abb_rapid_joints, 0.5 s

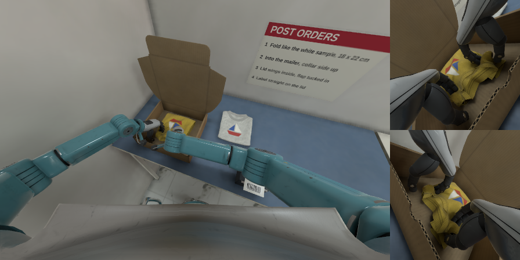R joints 44 -4 -78 75 2 -80 78, 439 89 28, 0 0 -100, 100 0 0, 33, tips 15 26 124, 21 73 125, 4 75 125. L joints 35 45 -56 94 44 -43 10, 483 207 25, 1 -1 -100, -84 54 -1, 52, tips 15 -13 124, 21 -80 126, 4 -80 125. Torso joints 376. Base. Camera 117 1 620, 56 1 -83, 1 -100 0
T_ROB_R: MoveAbsJ [44.3,-4.4,-78.3,75.0,2.1,-80.1,78.1], vmax, fine, tool0;
T_ROB_R: g_MoveTo 32.7;
T_ROB_R: Set_thumb [15.2,26.4,124.4];
T_ROB_R: Set_index [21.0,73.1,125.2];
T_ROB_R: Set_middle [3.9,75.1,125.4];
T_ROB_L: MoveAbsJ [35.4,44.6,-56.1,93.7,44.4,-42.8,10.5], vmax, fine, tool0;
T_ROB_L: g_MoveTo 51.8;
T_ROB_L: Set_thumb [14.9,-13.1,124.3];
T_ROB_L: Set_index [20.9,-80.1,126.0];
T_ROB_L: Set_middle [4.1,-79.7,125.3];
Set_torso [375.8];
Set_base [0.0,0.0,0.0];

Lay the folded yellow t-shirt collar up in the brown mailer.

T_ROB_R: MoveAbsJ [44.3,-4.5,-78.3,74.9,2.1,-80.0,78.1], vmax, fine, tool0;
T_ROB_R: g_MoveTo 30.3;
T_ROB_R: Set_thumb [15.5,26.9,124.0];
T_ROB_R: Set_index [21.0,72.1,125.6];
T_ROB_R: Set_middle [3.9,73.2,125.4];
T_ROB_L: MoveAbsJ [35.4,44.4,-56.3,93.3,44.2,-43.2,10.4], vmax, fine, tool0;
T_ROB_L: g_MoveTo 52.3;
T_ROB_L: Set_thumb [15.1,-12.4,124.7];
T_ROB_L: Set_index [21.2,-80.0,126.0];
T_ROB_L: Set_middle [4.1,-79.9,125.5];
Set_base [0.0,0.1,0.0];
